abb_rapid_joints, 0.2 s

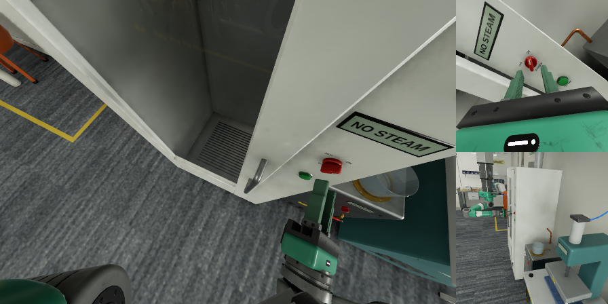R joints 101 82 -102 145 -54 0 -6, 396 22 1247, 71 70 0, 50 -50 -70, 36. Torso joints 243. Base. Camera 219 52 1531, 13 34 -93, 94 -35 0
MoveAbsJ [101.4,81.7,-102.1,145.1,-54.2,0.1,-5.6], vmax, fine, tool0;
g_MoveTo 35.9;
Set_torso [242.9];
Set_base [0.0,0.0,0.0];

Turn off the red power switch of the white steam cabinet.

MoveAbsJ [99.2,83.3,-102.2,144.7,-53.8,-2.2,-5.2], vmax, fine, tool0;
Set_base [0.2,-0.2,0.0];
